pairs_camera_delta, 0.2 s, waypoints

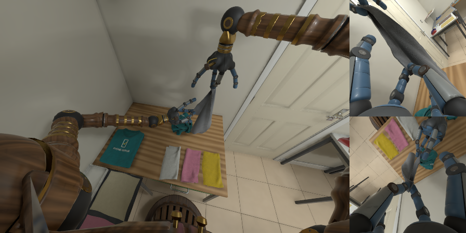R 219 -172 650, 1 65 76, 6 -76 65, 0, tips 0 -4 178, 115 0 177, 5 14 184, -116 0 177. L 123 -33 824, 95 -24 18, 30 75 -59, 0, tips 0 12 182, 116 0 177, -1 -6 182, -116 0 177. Base. Head 11 49. Camera 1773, 0 -65 -76

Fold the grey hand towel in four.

R: position x=+17 y=+8 z=-5 rotation rx=-0.1 ry=+1.1 rz=+0.6 thumb thumb_x=+0 thumb_y=+12 thumb_z=-7 index index_x=+1 index_y=+0 index_z=+0 middle middle_x=-4 middle_y=-29 middle_z=-17 ring ring_x=+0 ring_y=+0 ring_z=+0 | L: position x=+3 y=-5 z=-10 rotation rx=+0.0 ry=-4.7 rz=+6.0 thumb thumb_x=+0 thumb_y=-21 thumb_z=-12 index index_x=+0 index_y=+0 index_z=+0 middle middle_x=+1 middle_y=+24 middle_z=-14 ring ring_x=-1 ring_y=+0 ring_z=+0 | base forward=+0 left=+0 turn_left=+0.0
